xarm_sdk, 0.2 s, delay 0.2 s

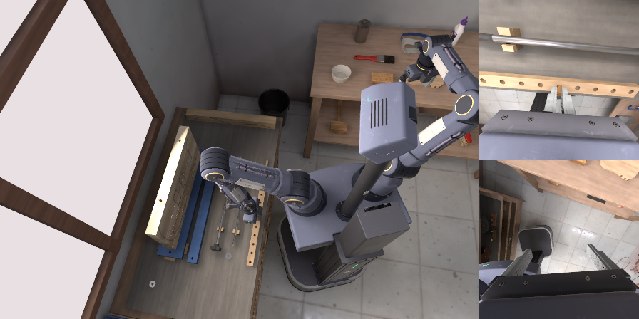R 355 -371 400, 0 0 -100, 0 -100 0, 110. L 75 356 51, -8 -20 -98, 92 -38 0, 8. Base. Camera -368 391 1517, 46 -1 -89, -20 -98 -9
right.set_servo_cartesian([354.7, -370.9, 400.3, -180.0, 0.1, 0.0])
right.set_gripper_position(850)
left.set_servo_cartesian([75.3, 356.3, 50.9, 179.9, 12.3, 67.6])
left.set_gripper_position(65)
base.move(0.0, 0.0, 0.0)

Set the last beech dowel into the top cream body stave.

right.set_servo_cartesian([354.7, -370.7, 400.3, -179.9, 0.1, 0.0])
left.set_servo_cartesian([75.4, 356.7, 67.2, 179.8, 12.3, 67.6])
left.set_gripper_position(3)
